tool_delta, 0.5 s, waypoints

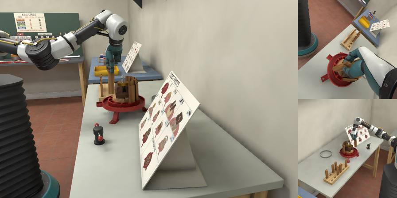R -184 205 1016, -2 100 -9, -34 8 94, 10, tips 14 33 124, 23 58 125, 6 58 125, -10 42 56, -22 42 51. Base. Camera 454, 0 33 94, 100 0 0

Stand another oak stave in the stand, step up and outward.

R441472546490495514490t501511497i499496499m499493497r500501500l500500500 B500500500
